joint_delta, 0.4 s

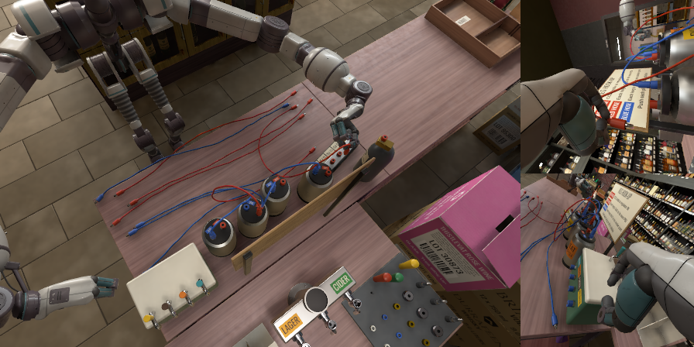R joints 125 49 -97 50 142 -71 -73, 909 -415 263, 10 22 -97, 40 88 24, 10, tips 24 36 133, 26 80 135, 8 54 93. L joints 94 51 -54 48 -11 65 30, 969 465 295, 89 -43 -18, 27 79 -55, 0, tips 16 -48 133, 28 -64 136, 9 -54 86. Torso joints 414. Base. Camera 1171 -104 1184, -31 27 -91, 58 82 4

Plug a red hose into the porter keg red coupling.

R500500500499501500499501t500500500i500501500m500500500 L542455482445475532522500t509495499i501505497m500500500 B500500500
